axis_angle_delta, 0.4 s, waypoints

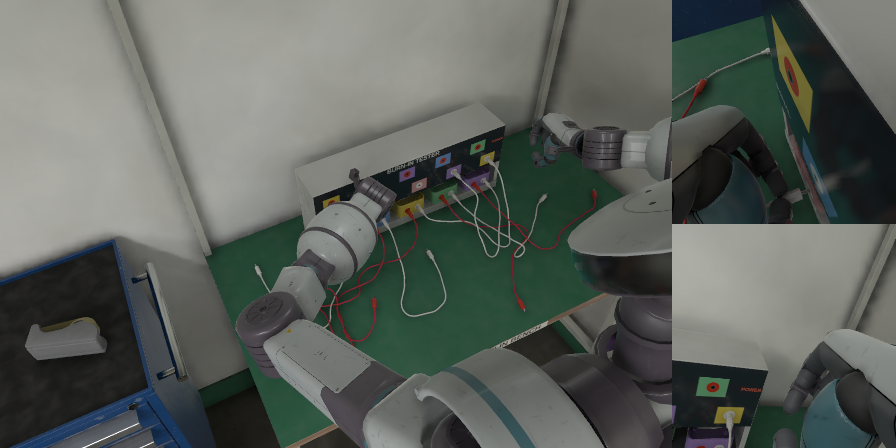R 684 -456 244, 43 10 -90, 82 -47 34, 7, tips 24 39 133, 26 78 135, 9 55 93. L 798 8 42, 30 -40 -87, -2 -91 41, 0, tips 24 -45 132, 27 -68 135, 9 -56 78. Base. Camera -124 405 1190, 64 -25 -73, -43 -90 -8

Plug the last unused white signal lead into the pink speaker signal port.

right position: 0.0 0.0 -0.1; gripper: 0.7; thumb: 0.0 0.0 0.0; index: 0.0 0.0 0.0; middle: 0.0 0.0 0.0
left position: 0.7 0.0 0.0; gripper: 0.0; thumb: 0.2 -1.4 -0.7; index: 0.3 1.4 -0.9; middle: 0.0 0.1 0.1
